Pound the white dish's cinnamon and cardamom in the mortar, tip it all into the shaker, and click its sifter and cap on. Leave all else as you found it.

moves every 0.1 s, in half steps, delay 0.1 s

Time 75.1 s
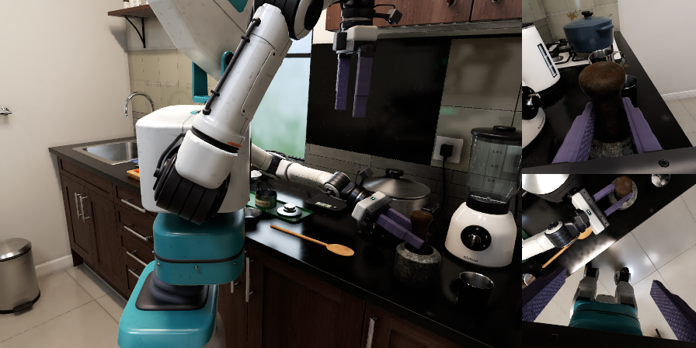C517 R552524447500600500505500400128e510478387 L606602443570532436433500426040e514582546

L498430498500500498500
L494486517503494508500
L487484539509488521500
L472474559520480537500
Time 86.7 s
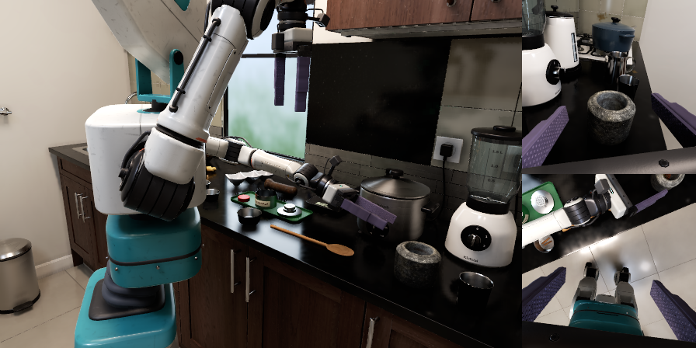C517 R519524464500600500529500404128e494478396 L591598456577527443446480418126e480571541

L539516459515504478500
L522510483507500489500
hold
hold
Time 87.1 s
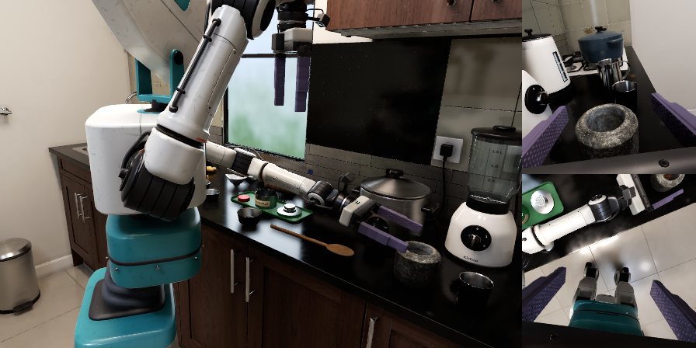C517 R519524464500600500529500404128e494478396 L600601445578521441440500420126e487576528

hold
hold
hold
L502504502
hold
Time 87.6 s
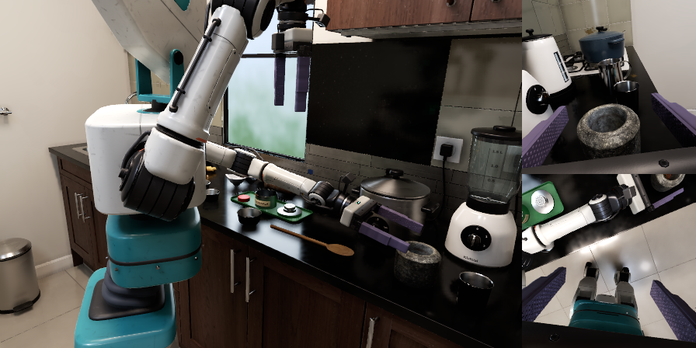C517 R519524464500600500529500404128e494478396 L600601445578521442440500420126e487576528

hold
hold
L508516501
L518534498
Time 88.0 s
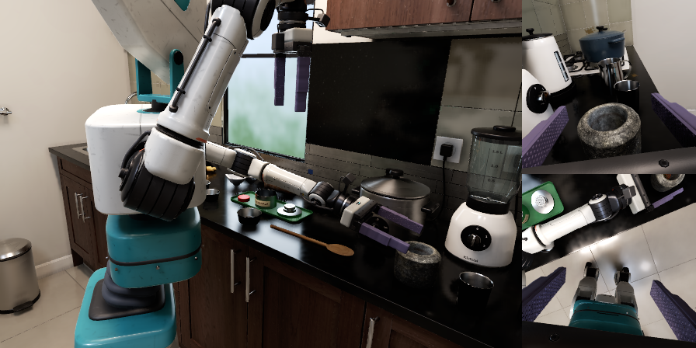C517 R519524464500600500529500404128e494478396 L601602445579521442440500420126e487576528

L530550488
L535560478502500500500
L531554478
L524540483500500500500
